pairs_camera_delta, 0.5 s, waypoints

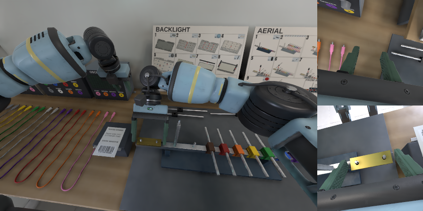R -33 116 365, -7 100 4, -99 -7 7, 95. L -164 -80 495, 6 50 86, 100 3 -9, 44. Base. Camera 430, 0 -75 -67

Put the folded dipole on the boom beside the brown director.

R: position x=+9 y=-30 z=-3 rotation rx=+0.4 ry=+2.0 rz=+0.0 grip=+1 | L: position x=+1 y=-2 z=-3 | base forward=+0 left=+0 turn_left=+0.0
